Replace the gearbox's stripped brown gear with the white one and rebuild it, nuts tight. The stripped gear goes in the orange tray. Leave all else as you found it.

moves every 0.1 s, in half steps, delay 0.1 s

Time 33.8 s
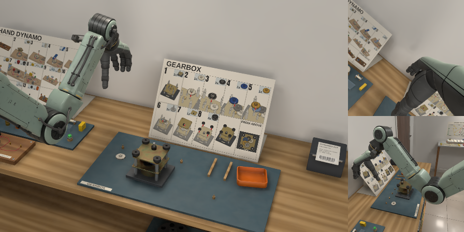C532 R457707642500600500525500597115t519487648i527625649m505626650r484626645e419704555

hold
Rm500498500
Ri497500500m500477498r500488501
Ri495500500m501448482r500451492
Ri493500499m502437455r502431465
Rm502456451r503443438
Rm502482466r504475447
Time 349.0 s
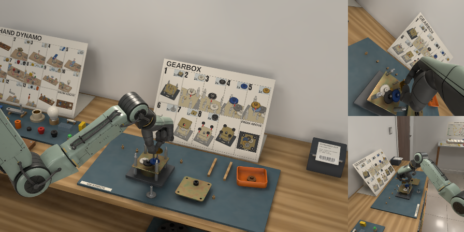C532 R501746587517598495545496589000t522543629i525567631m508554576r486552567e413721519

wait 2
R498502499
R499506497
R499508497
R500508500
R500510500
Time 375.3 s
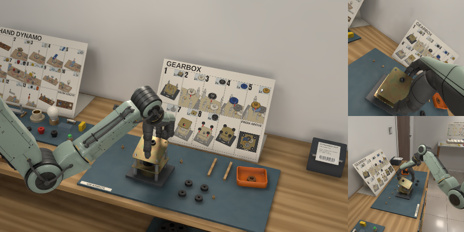C532 R498738584498600500539501592090t519502649i531610650m508611650r487549580e422718520

Rt500491500i500508501m500510500
Ri500506500m500505500
hold
hold
hold
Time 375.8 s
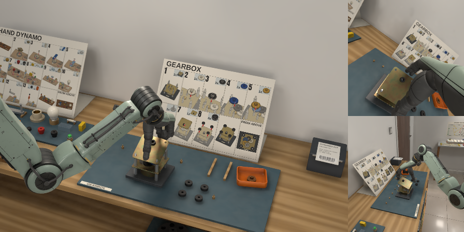C532 R497738584498600500539501592113t520490648i530622650m508623650r487549580e422718520

hold
hold
R499500502503500499500
R496504500509500496500
R494506499515500495500
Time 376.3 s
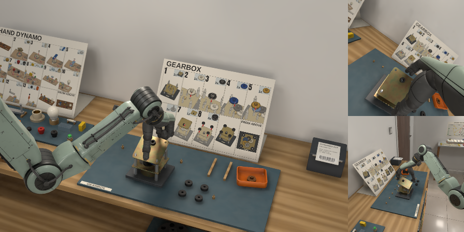C532 R497738584499600502539499592113t519490648i530622650m508623650r487549580e422718519

R492506498518500492500
R492506498518500492500
R492510498518500492500
R492510498518500492500
R491508499518500492500
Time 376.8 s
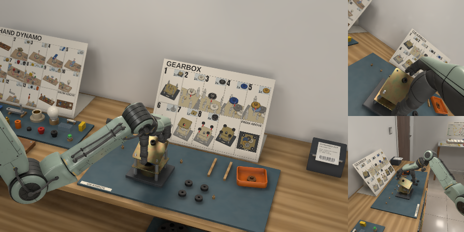C532 R496740584506598519538481590113t519490648i530622650m508623650r487549580e413722513

R491508499518500492500
R492510498518500492500
R494510499517500491500
R493508500516498493500
R496506500509500496500
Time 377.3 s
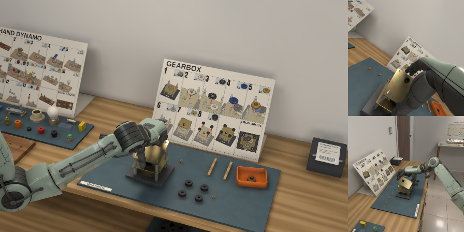C532 R494742585514593535535463586113t519490648i530622650m508623650r487549580e404725508

hold
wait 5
Rt500504501i501500500m500498500
Rt500508501i500496500m500495500
Rt500511501i500493500m500491500
Rt500509500i500492499m500490500
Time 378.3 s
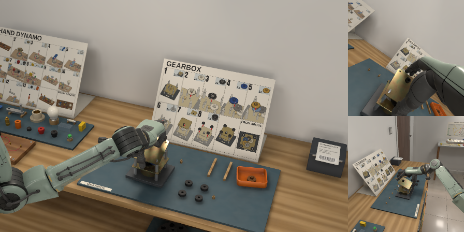C532 R494743585515592537535460585107t519494649i531619651m508620650r487549580e401726507

Rt500502499m500495500
Rt500498500i500506499m500499500
Rt500505501i500502501m500497500r500500499
Rt500513501i500497501m500493500r500500496
Rt500518501i500491501m500491500
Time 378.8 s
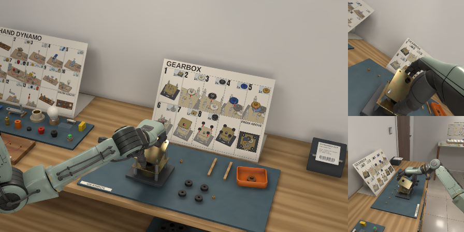C532 R494743585515592537535460585096t520500649i531617650m508613650r487549579e401726507

Rm500490500r500500496
Rt500516500m500489499r500500497
Rr500500497
Rr500501497
Rr500501497
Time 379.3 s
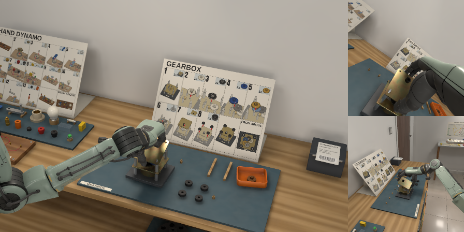C532 R494743585515592537535460585091t520503649i531613651m508613650r487549572e401726507

R500498500499500502500
R501496503496500502500m500490500r500501497
R501494503493500503500
R501492503492500502500
R501492503489500503500r500501498
R501492503488500505500
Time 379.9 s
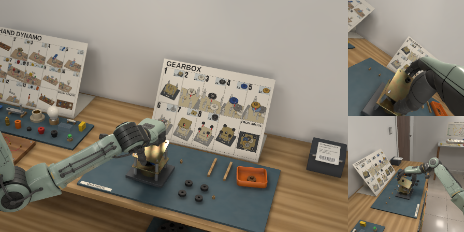C532 R494742585513594533536465586091t520503649i531613651m508613650r487551569e404725508

R501492503490500506500
R502490504490500506500
R502492504488500505500
R501492503486498503500
R500490504487498506500
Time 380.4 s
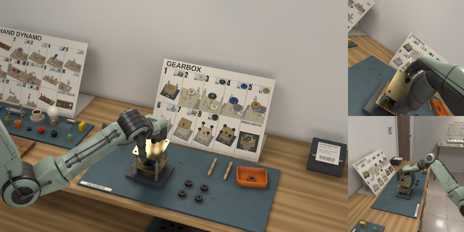C532 R494741585508597522537476590091t520503649i531613651m508613650r487551567e409723512

R501490503487500506500
R501492503488500505500
R501492503488500505500
R501490503488500505500
R501492503488500505500
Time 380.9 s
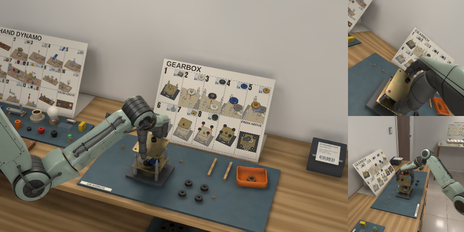C532 R494739586503599510538489592091t520503649i531613651m508613650r487551567e415721516

R501492503491500504500
R501494503491500504500
R502496501493500503500
R500496500496500502500
R498496499497500501500
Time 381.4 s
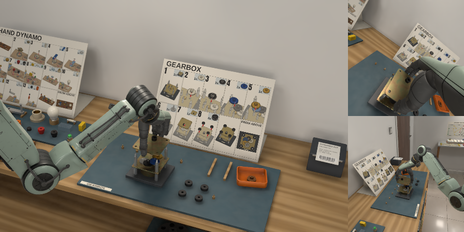C532 R494738586499600501538499593091t520503649i531613651m508613650r487551567e420719520

hold
R500498500
hold
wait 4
R497502501499498497500
R497506501499498495500
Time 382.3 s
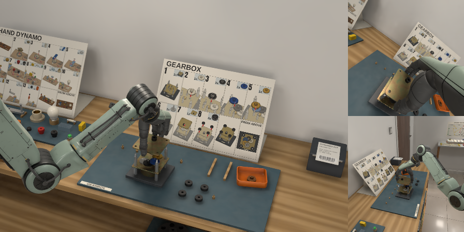C532 R494738586499600500538501593091t520503649i531613651m508613650r487551567e420719520

R498508499
R498508499
R500508500
R500510500
R500510500
